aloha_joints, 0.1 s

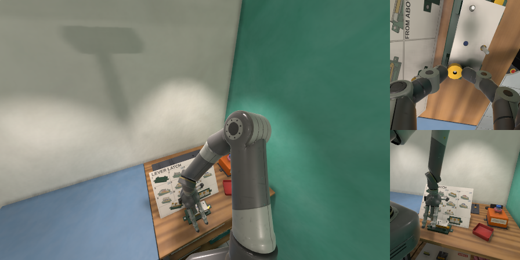R joints 16 36 37 133 -61 30 -149, 420 116 78, 0 0 -100, -89 -45 0, 20, tips 0 -23 175, 30 120 161, 0 21 178, -30 120 161. Torso joints 817. Base. Camera 28 143 906, 82 -13 -56, -15 -99 0
[0.280, 0.629, 0.641, 2.329, -1.062, 0.527, -2.601, 0.13, 0.000, -0.023, 0.175, 0.030, 0.120, 0.161, 0.000, 0.021, 0.178, -0.030, 0.120, 0.161, 0.817, 0.000, 0.000, 0.000]

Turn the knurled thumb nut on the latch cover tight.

[0.196, 0.599, 0.551, 2.327, -0.945, 0.478, -2.215, 0.02, 0.000, -0.016, 0.173, 0.030, 0.112, 0.167, 0.000, 0.008, 0.173, -0.030, 0.113, 0.167, 0.817, 0.000, 0.000, 0.000]
